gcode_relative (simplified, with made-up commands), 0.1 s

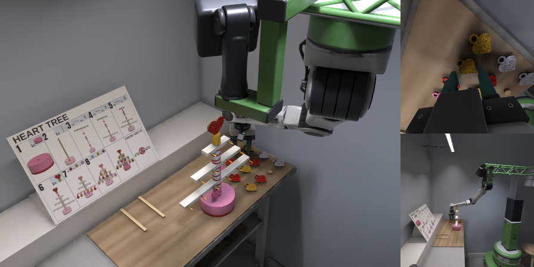R 747 -364 48, 0 0 -100, -80 -60 0, 44. Base. Camera 169 640 962, 50 -64 -58, -81 -59 -4

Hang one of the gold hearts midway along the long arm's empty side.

G91 G1 X-0.2 Y-0.2 Z-6.4 A-0.1 B0.2 C0.0 S43.9
